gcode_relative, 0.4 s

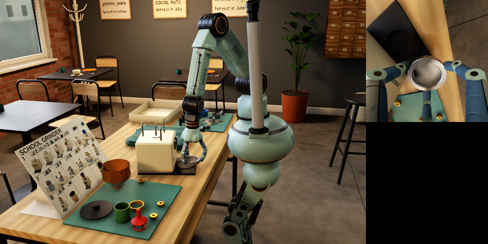R 206 333 84, 5 2 -100, -66 75 -2, 73, tips 0 -44 146, 38 22 146, -39 22 146. Base. Camera -206 1659 738, 30 -90 -33, -95 -31 -3

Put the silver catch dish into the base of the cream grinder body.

G91 G1 X17.7 Y-60.4 Z-3.1 A0.0 B-0.1 C1.3 S58.1
